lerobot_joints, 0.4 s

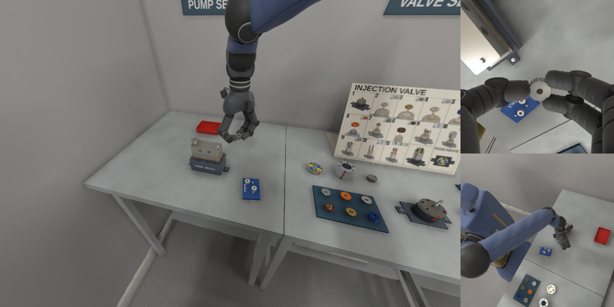R joints 143 15 -128 117 -48 36 -122, 633 1 131, 0 0 -100, 64 -77 0, 14, tips 0 -19 158, 15 18 160, -15 17 160. Torso joints 502. Base. Head 3 40. Camera 141 1 477, 76 4 -65, 5 -100 0
{"j1.pos": 142.7, "j2.pos": 14.6, "j3.pos": -128.1, "j4.pos": 116.8, "j5.pos": -47.9, "j6.pos": 35.7, "j7.pos": -121.5, "grip.pos": 9, "thumb_x.pos": 0.0, "thumb_y.pos": -18.9, "thumb_z.pos": 157.9, "index_x.pos": 15.2, "index_y.pos": 17.8, "index_z.pos": 159.6, "middle_x.pos": -15.2, "middle_y.pos": 16.8, "middle_z.pos": 159.5, "t1.pos": 502.3, "forward.pos": 0.0, "left.pos": 0.0, "turn_left.pos": 0.0, "pan.pos": 3.0, "tilt.pos": 40.1}

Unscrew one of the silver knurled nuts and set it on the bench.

{"j1.pos": 136.9, "j2.pos": 19.0, "j3.pos": -128.7, "j4.pos": 117.3, "j5.pos": -52.4, "j6.pos": 29.9, "j7.pos": -83.6, "grip.pos": 0, "thumb_x.pos": 0.0, "thumb_y.pos": -12.5, "thumb_z.pos": 154.9, "index_x.pos": 15.2, "index_y.pos": 12.7, "index_z.pos": 157.6, "middle_x.pos": -15.2, "middle_y.pos": 11.2, "middle_z.pos": 156.8, "t1.pos": 502.7, "forward.pos": -0.1, "left.pos": 0.0, "turn_left.pos": 0.0, "pan.pos": 3.2, "tilt.pos": 40.2}
